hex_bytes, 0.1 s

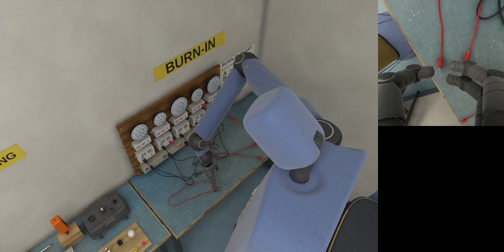R 21 1349 801, 12 99 0, -23 3 97, 22, tips 0 -23 158, 15 21 160, -15 21 160. Base. Camera 1424, -6 73 68, 100 8 0

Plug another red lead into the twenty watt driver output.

7FC7EC8747F27FC75ADB6800800800800800800800800800800800800
